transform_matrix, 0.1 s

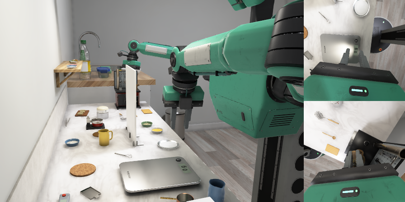R 363 -747 169, 20 13 -97, 55 -84 0, 11. L 371 76 157, -3 -25 -97, -98 17 -1, 30. Base. Camera 663 759 405, -28 -93 -23, -96 28 1
right matrix: 0.813 0.546 0.200 0.363 0.530 -0.838 0.132 -0.747 0.240 -0.001 -0.971 0.169; gripper: 0.011
left matrix: -0.169 -0.985 -0.033 0.371 -0.953 0.172 -0.250 0.076 0.252 -0.010 -0.968 0.157; gripper: 0.030
base: 0.000 0.000 0.000

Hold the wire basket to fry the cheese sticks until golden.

right matrix: 0.813 0.546 0.200 0.363 0.530 -0.838 0.132 -0.747 0.240 -0.001 -0.971 0.168; gripper: 0.008
